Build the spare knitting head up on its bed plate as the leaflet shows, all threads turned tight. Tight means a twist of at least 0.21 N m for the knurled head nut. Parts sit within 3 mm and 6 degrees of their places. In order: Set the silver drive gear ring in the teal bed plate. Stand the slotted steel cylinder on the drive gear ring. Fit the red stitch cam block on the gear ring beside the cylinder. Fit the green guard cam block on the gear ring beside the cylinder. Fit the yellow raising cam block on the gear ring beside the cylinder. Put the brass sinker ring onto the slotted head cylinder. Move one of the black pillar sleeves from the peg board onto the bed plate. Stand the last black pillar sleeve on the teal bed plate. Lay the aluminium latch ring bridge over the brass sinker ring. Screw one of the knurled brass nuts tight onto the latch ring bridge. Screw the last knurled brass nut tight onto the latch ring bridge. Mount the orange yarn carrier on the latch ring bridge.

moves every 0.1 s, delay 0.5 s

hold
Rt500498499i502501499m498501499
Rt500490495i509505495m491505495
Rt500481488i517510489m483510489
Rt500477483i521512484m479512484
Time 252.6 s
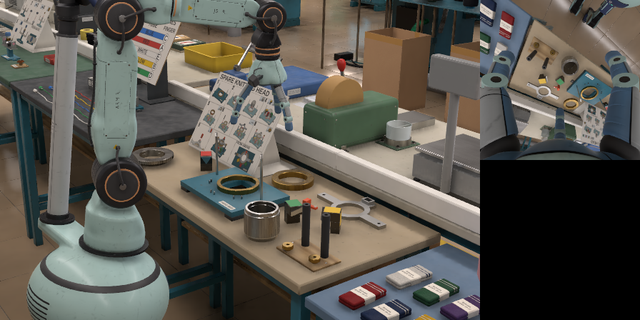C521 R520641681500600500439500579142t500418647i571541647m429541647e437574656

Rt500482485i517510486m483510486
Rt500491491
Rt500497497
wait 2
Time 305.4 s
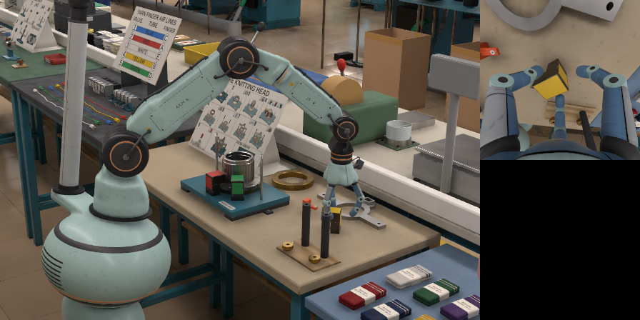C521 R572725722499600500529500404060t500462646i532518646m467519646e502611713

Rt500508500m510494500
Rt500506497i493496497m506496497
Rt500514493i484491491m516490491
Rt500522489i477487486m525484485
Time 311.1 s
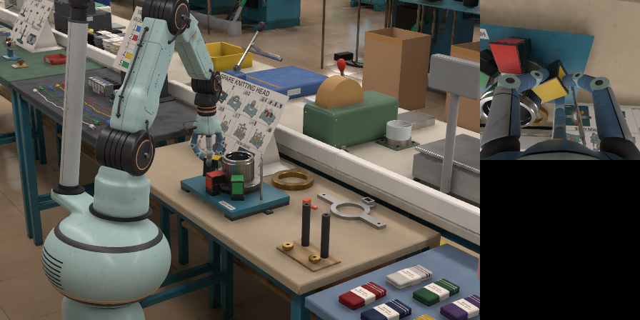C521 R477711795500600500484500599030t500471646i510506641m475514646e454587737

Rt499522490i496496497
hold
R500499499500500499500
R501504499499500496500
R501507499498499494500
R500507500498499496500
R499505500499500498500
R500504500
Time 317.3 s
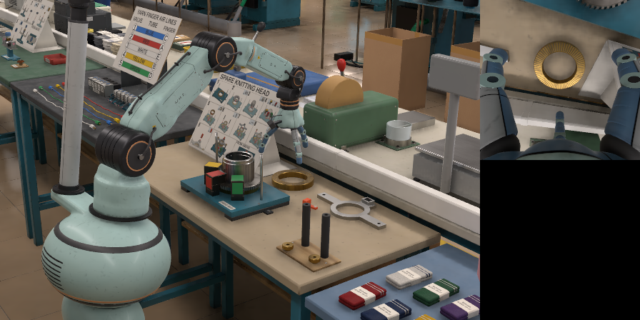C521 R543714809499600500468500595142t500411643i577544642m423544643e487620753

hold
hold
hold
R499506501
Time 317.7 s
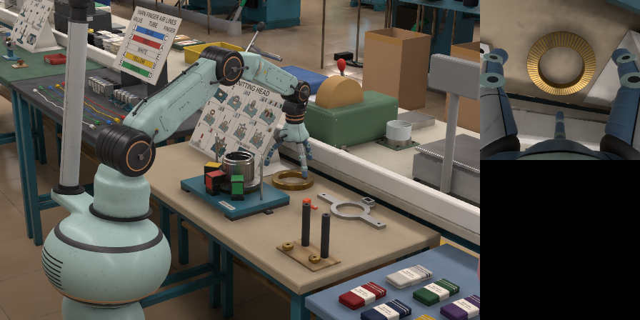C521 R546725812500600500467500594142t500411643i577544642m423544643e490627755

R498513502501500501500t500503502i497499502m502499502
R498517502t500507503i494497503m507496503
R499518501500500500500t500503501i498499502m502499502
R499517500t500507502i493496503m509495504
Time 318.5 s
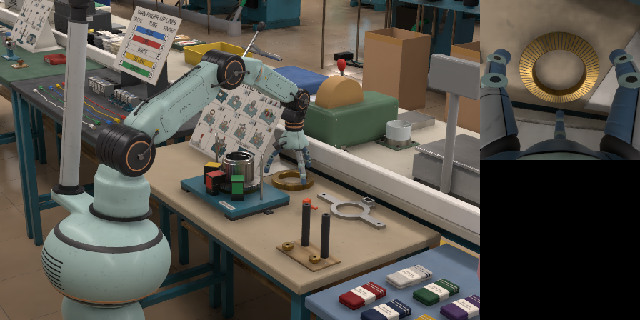C521 R545732812499600500467499594142t500416645i573542645m427542645e491630756

R500500500t500507502i495497502m504498502
Rt500517502i489494502m510494502
hold
Rt500508501i489493501m511493501
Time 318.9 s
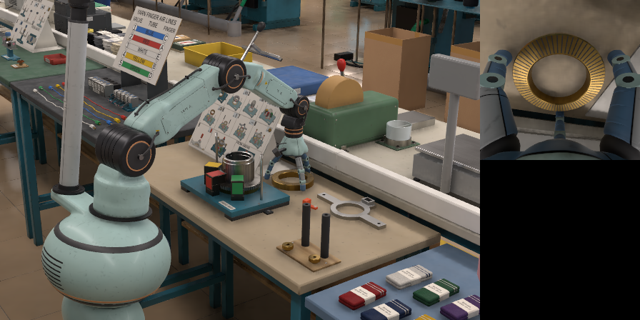C521 R545735812500600500467499594142t500414644i574543645m426543644e491632757

Rt500504503i493495503m508495503
Rt500518505i475485505m526485505
Rt500534505i458476502m543476503
Rt500538503i454474499m547474500
Ri454474499
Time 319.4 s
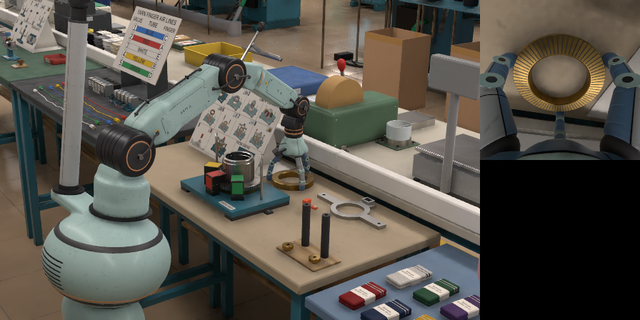C521 R545735812500600500467499594136t500424645i565538646m433539646e491632757

hold
Ri454473498m546473499
hold
hold
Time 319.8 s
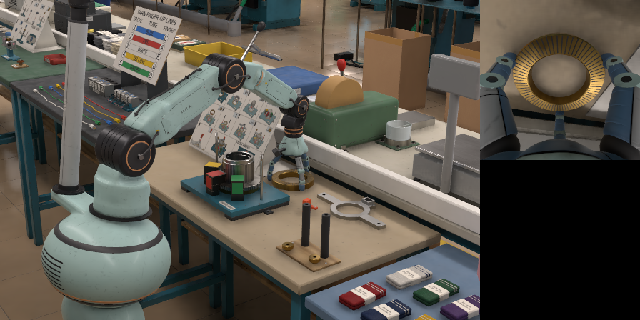C521 R545735812500600500467500595133t500425647i563537648m435537647e491632757

R500494500
R500485500
R499471499i455472498
R497458495501501500500
R494446490
R490443486500502500500
R485445481500503500500
R481450477499504500500
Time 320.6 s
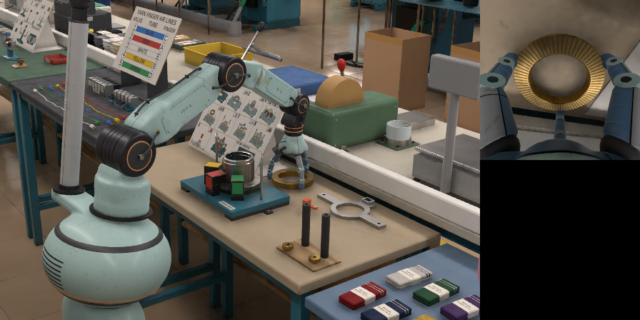C521 R545730812499600500467500594133t500425647i564537648m436537647e490629756

R475455474499505500500
R468462472500506500500
R460473471500507501500t500536502m545471499
R455482473499508501500
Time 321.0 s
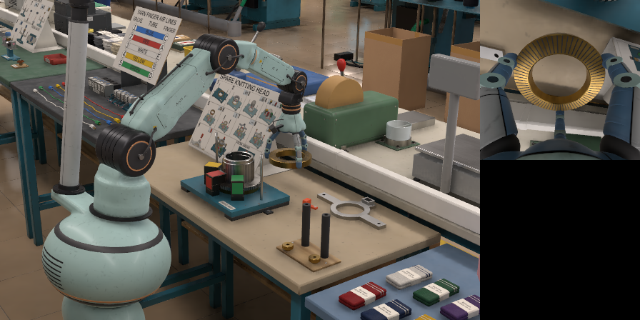C521 R541709806500600501470499596133t500425647i564536648m436537647e484612749

R452493477499508501500
R453499483499507501500
R458503488499506501500
R466503493500505500500
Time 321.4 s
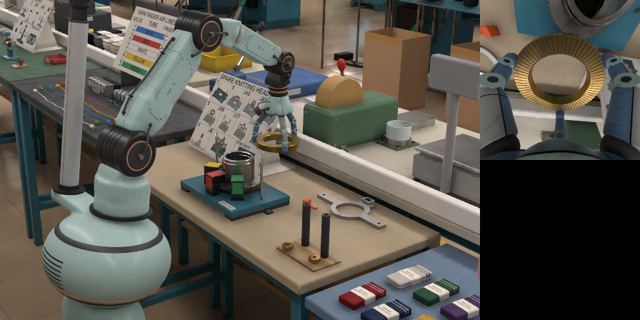C521 R528694794500600501479499598133t500424647i564536648m436537647e472595737

R477504496500503500500
R487503498500501501500
R495500500i455471498
hold
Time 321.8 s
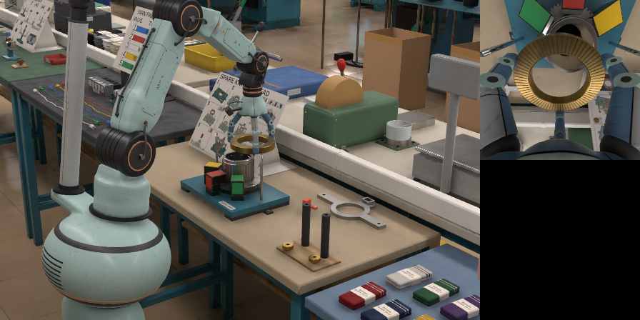C521 R506695786500600500491500600133t500424647i564536648m436537647e461585729

hold
hold
hold
R499500500499501500500
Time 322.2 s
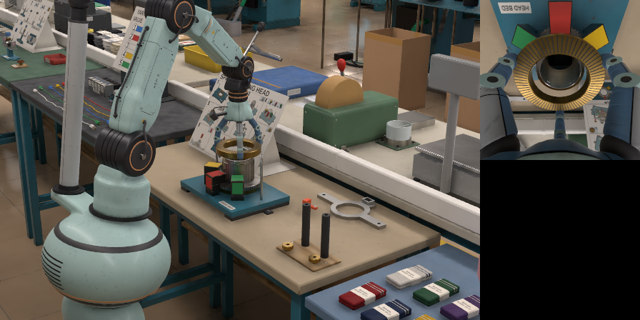C521 R501697785500600501493499600133t500424647i564536648m436537647e458584728

R499504500
R500505500499500501500
R500503500m544470499
R500501500
R499501499
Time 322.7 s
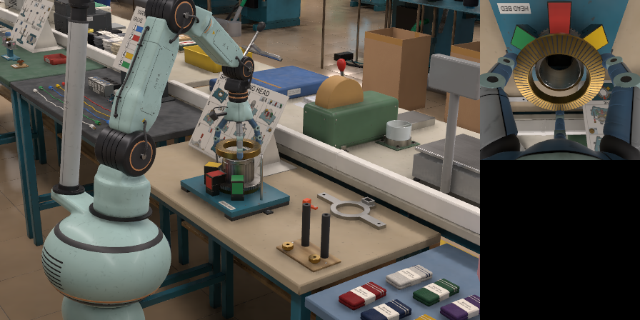C521 R501698786499600500494500600133t500424647i564536648m436537647e458584729

hold
hold
hold
R500499500
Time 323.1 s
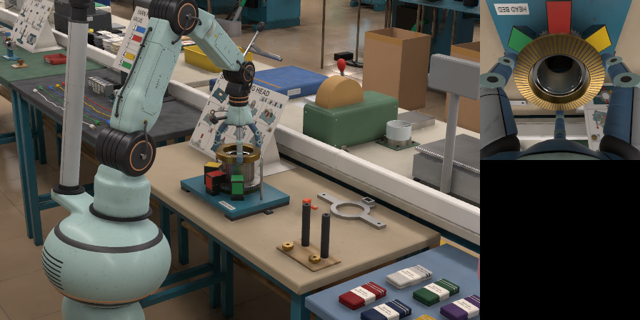C521 R501701786498600499494501600133t500424647i564536648m436537647e460586731

R500501500
R500500499
hold
Rt500535503i455470498m544470499
hold
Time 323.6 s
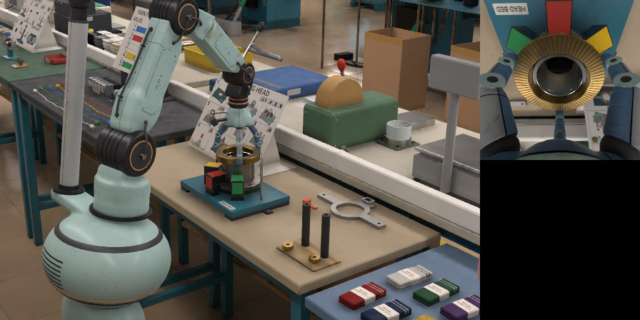C521 R501703786498600499494501600133t500424647i564536648m436537647e460586731

R500501500t500527503i466477501m534477502
Rt500509502i489492503m511492503
Rt500499500i501501500m499501500
Rt500497500i503502500m497502500
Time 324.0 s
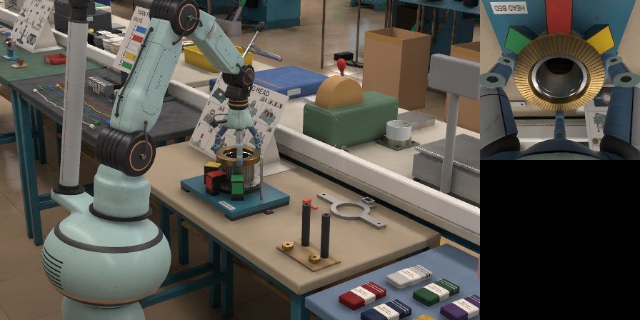C521 R501703786499600500494500600133t500424647i564536648m436537647e460586731

Rt500496500i504502500m496502500
Rt500492498i508505498m493505498
Rt500494498i506504498m495503498
Rt500497498
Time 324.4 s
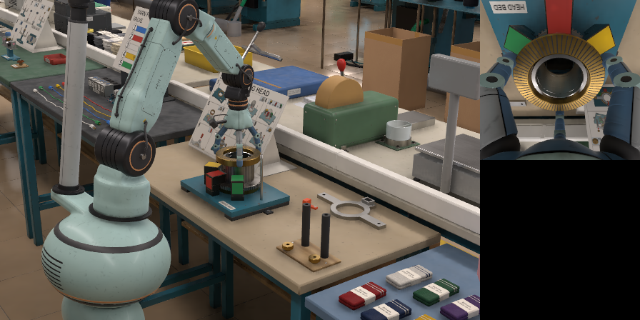C521 R501704786499600500494500600136t500422647i565537647m434537647e461586731

Rm499501499
Rt500501500
hold
hold
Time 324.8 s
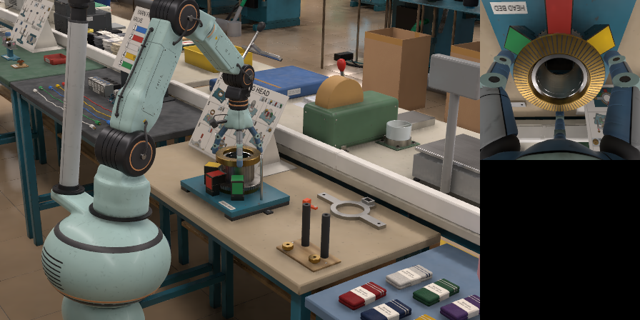C521 R501704786499600499494501600142t500414645i573542646m427542646e461586732

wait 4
R500489500
R500477498t500507502i493496501m504498502
R504471490t500514502i488493501m509495502
R509472482t500513501
R513476475500501500500t500510500i489494500m511493500
R515482471t500506500i490494500m510494500
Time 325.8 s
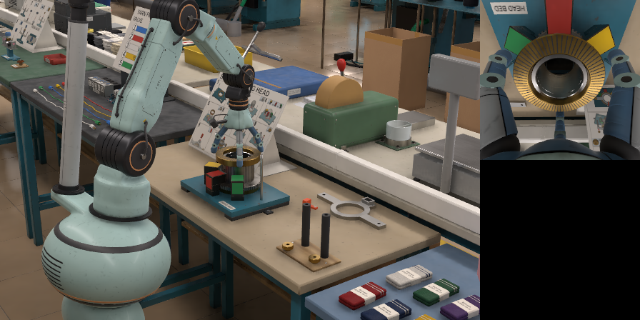C521 R501700786499600499494501600142t500416645i573542646m427542645e460586731

R516486468499501500500t500505500i489494500m509494500
R517490467t500504500i490494500m510494500
R518493466499501499500t500505500i489494500m510494500
R518496466t500507500i489494500m510495500
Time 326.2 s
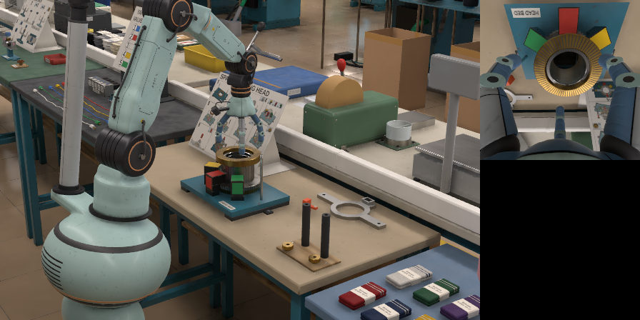C521 R504690779499600500494500600126t500430647i561535647m437537647e456582723

R517498466500501500500t500509500i489494500m510494500
R517500465500501500500t500509500i490494500m510494500
R518501465t500509500i490494500m510494500
R518502466499501499500t500509500i489494500m510494500
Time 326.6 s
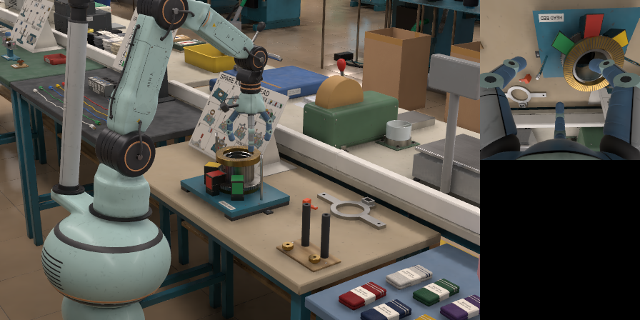C521 R512685764499600500496500600102t500436647i548527647m450529647e454579716

R517504466t500509500i495498500m511494500
R517506466499501500500t500511500i495498500m506497500
R517506466t500512500i497498500m505497500
R518507466499501499500t500512500m503498500
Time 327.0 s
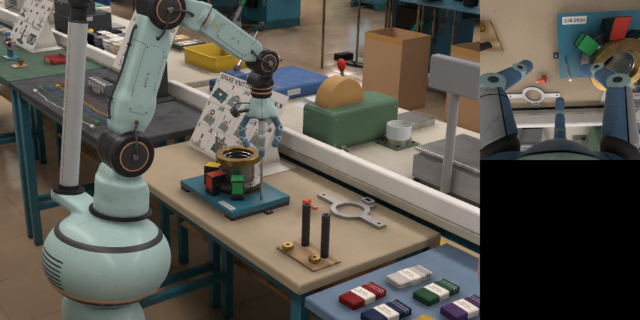C521 R521685747499600500497500600073t500449647i534519647m463521647e454578713

R517507466499502499500t500507498i490494497m511493497
R517507466t500504500i499500500m502499500
R517508467500501500500t500502500i502501500
R518509467
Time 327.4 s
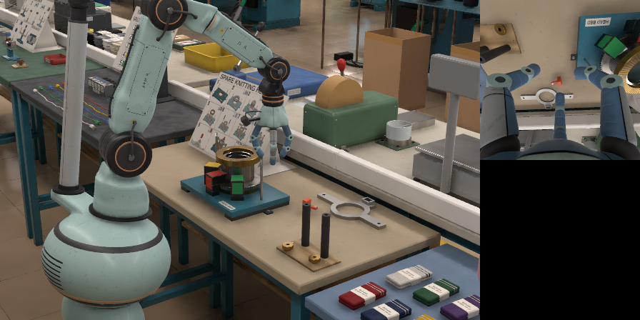C521 R527687734499600500498500600055t500461647i528516647m470517647e457579711

R517509466499501499500
R517509466499501499500m499501500
R517509467
R516511468500501500500
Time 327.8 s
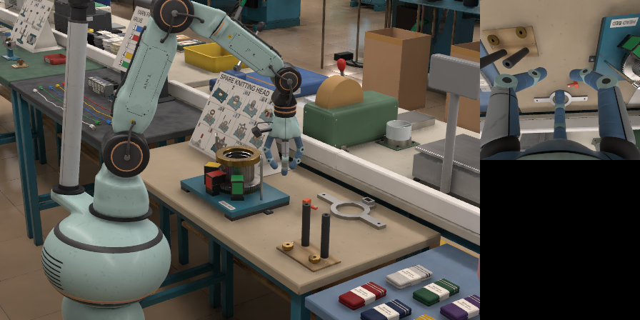C521 R535691719499600500500500600043t500468646i524514646m475514646e463581709

R513511475
R509511483499501499500
R505507491
hold
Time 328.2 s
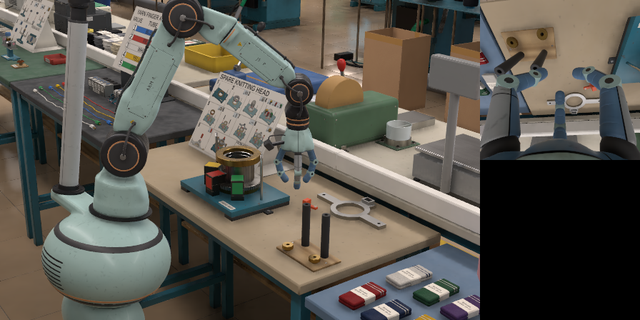C521 R542695704499600500501500600046t500469646i527516646m474515647e470584705

hold
R499500500500500500500
hold
R500500500
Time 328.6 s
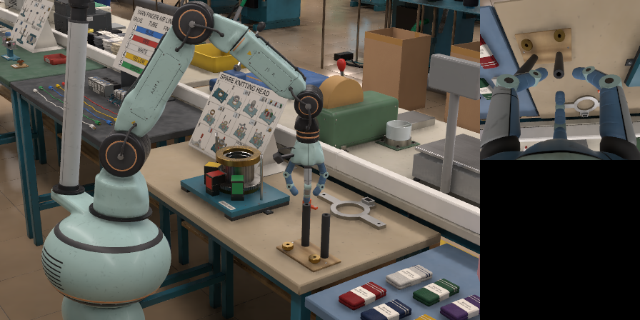C521 R547699696500600500503500600046t500469646i527516646m473516647e476586703

hold
hold
R501509501
R501518502t500504500i496498500m503498500
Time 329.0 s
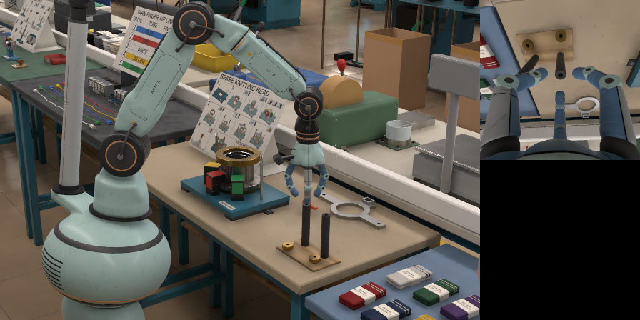C521 R547699696500600500503500600046t500469646i527516646m473516647e476586703

R500524502t500507498i492495498m509495497
R500525501500499500500t500503500i497498500m503498500
R500522500t500508498i490494497m511494496
R500518500t500498501i501501501m498501501
R500510500t500498501
Ri505503502
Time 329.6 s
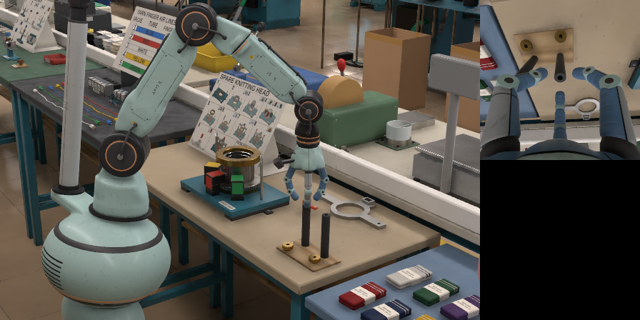C521 R547704696500600500503500600042t500471646i525515646m475515647e479589703

hold
Rt500506500i496497500m504497500
Rt500512500i490494500m510494500
Rt500512500i490494500
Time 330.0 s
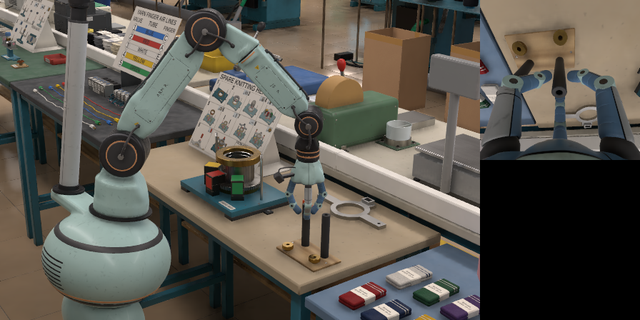C521 R547713696500600500502500600033t500474646i521512646m479512646e483591703

Rt500503498i495498498m504498498
Rt500512494i484491491m516491491
Rt500522487i472484480m527484481
Rt500527484i468481474m532482475
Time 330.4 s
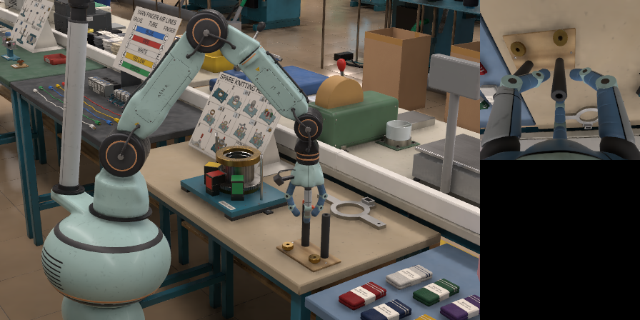C521 R547713696500600500502500600032t500477647i521512647m479512646e483591703

Rt500526484i467481473m532483475
hold
Rt500526483i467481472
hold
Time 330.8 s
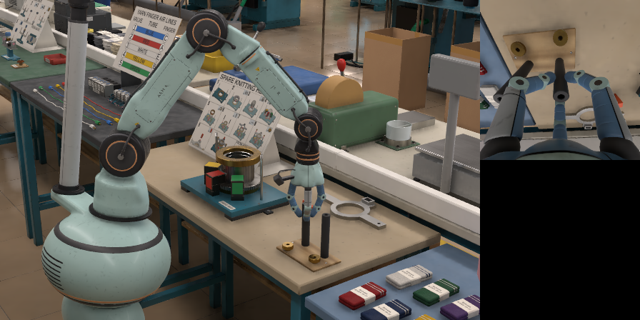C521 R547713696500600500502500600015t500485645i514508645m486507645e483591703

R500498500
R500488500
R499477501
R492471506
R483469513
R471472523500501500500
